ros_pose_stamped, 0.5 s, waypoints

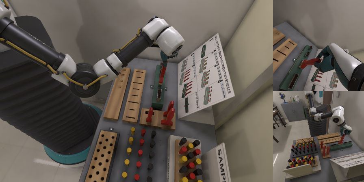R 557 -342 204, 11 -7 -99, 70 71 2, 4, tips 15 34 124, 16 59 125, 7 45 63, -10 43 56, -22 42 51. Base. Camera 133 -693 704, 35 47 -81, 83 -56 3
pose: {position: {x: 0.5569, y: -0.3418, z: 0.2036}, orientation: {x: 0.379, y: 0.923, z: -0.014, w: 0.065}}
gripper: {position: 0.0036}
thumb: {thumb_x: 0.0152, thumb_y: 0.0335, thumb_z: 0.1237}
index: {index_x: 0.0160, index_y: 0.0589, index_z: 0.1254}
middle: {middle_x: 0.0068, middle_y: 0.0453, middle_z: 0.0628}
ring: {ring_x: -0.0100, ring_y: 0.0432, ring_z: 0.0558}
little: {little_x: -0.0217, little_y: 0.0416, little_z: 0.0509}
base: {forward: 0.0000, left: 0.0000, turn_left: 0.000}

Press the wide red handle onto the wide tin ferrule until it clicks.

pose: {position: {x: 0.5568, y: -0.3410, z: 0.1930}, orientation: {x: 0.379, y: 0.923, z: -0.014, w: 0.065}}
gripper: {position: 0.0000}
thumb: {thumb_x: 0.0217, thumb_y: 0.0736, thumb_z: 0.1017}
index: {index_x: 0.0251, index_y: 0.0180, index_z: 0.1002}
middle: {middle_x: 0.0068, middle_y: 0.0453, middle_z: 0.0627}
ring: {ring_x: -0.0101, ring_y: 0.0435, ring_z: 0.0556}
little: {little_x: -0.0212, little_y: 0.0411, little_z: 0.0512}
base: {forward: 0.0001, left: 0.0000, turn_left: -0.001}
